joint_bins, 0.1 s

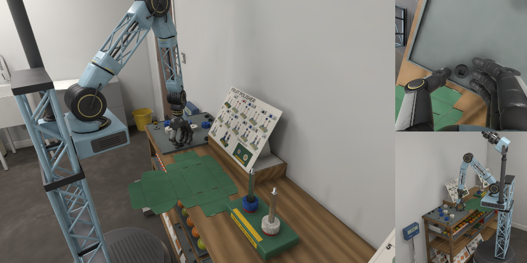R joints -3 41 5 132 -27 8 17, 513 63 32, 0 0 -100, 95 30 0, 44, tips 0 -35 176, 30 32 178, 0 33 178, -30 32 178. Torso joints 631. Base. Camera -86 -1053 740, 48 75 -45, 83 -56 -5

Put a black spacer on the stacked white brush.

128 128 128 128 128 128 128 75 128 128 128 128 128 128 128 128 128 128 128 128 128 128 128 128
